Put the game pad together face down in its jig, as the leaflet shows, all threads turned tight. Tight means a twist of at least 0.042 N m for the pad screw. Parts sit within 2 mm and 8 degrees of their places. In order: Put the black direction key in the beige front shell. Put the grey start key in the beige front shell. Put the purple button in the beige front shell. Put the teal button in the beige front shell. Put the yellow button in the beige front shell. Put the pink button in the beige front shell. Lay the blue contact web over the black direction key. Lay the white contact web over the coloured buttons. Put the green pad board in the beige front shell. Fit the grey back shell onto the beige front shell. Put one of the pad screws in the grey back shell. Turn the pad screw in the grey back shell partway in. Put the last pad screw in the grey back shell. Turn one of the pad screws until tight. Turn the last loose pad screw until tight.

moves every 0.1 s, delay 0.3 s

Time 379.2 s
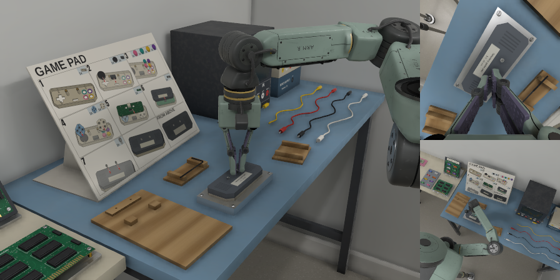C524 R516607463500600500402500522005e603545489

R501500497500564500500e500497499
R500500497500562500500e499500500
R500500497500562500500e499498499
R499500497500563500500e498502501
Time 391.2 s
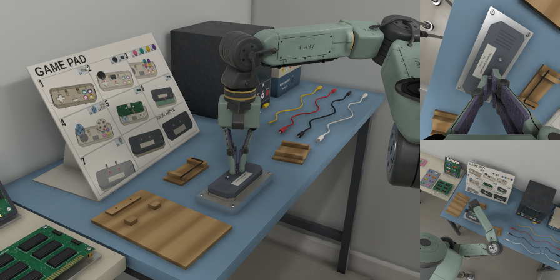C524 R516607463500600500405500531005e603545489

R502500497500560500500e501498499
R501500497500561500500e500503501
R500500497500561500500e499497499
R500500497500560500500e498503501
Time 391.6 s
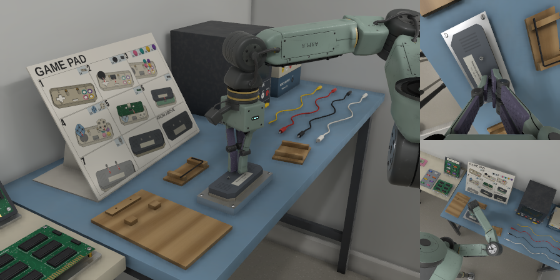C524 R517607462500600500464500593005e604544488

R499500496500561500500e498497500
R498500497500560500500e496503502
R498500497500561500500e496497500
R497500498500561500500e496503502
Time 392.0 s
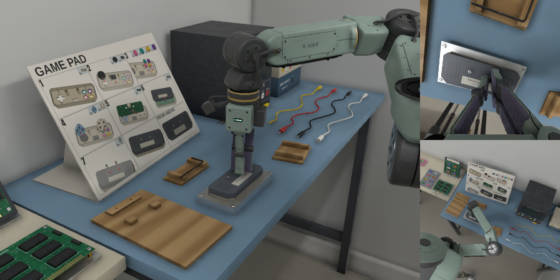C524 R517607460500600500557500582005e604544488

R497500499500561500500e497497500
R496500499499561500500e496503502
R496500500500562500500e497498500
R497501501500561500500e498489496
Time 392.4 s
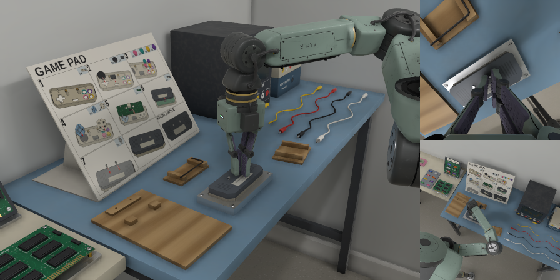C524 R516607460500600500598500521005e602544488

R497501502500562500500
R497501502500557500500e501483494
R498501502500536500500
R499501501500515500500
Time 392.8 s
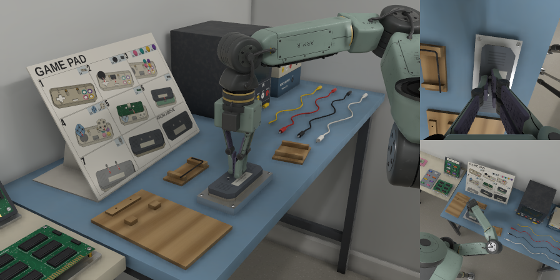C524 R515607460500600500578500437005e601539487

Re501503501
hold
hold
R500500500500499500510
